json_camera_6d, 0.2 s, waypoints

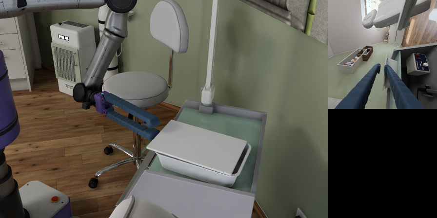R -43 65 1211, 70 32 -64, 2 88 47, 20. Camera 1561, 1 -87 -50
{"arm": {"position": [-0.043, 0.065, 1.211], "rotation": [-0.718, 0.340, -0.608, 0.024, 0.884, 0.467], "gripper": 0.020}}

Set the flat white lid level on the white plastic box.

{"arm": {"position": [-0.027, 0.068, 1.206], "rotation": [-0.712, 0.343, -0.613, 0.023, 0.884, 0.467], "gripper": 0.020}}
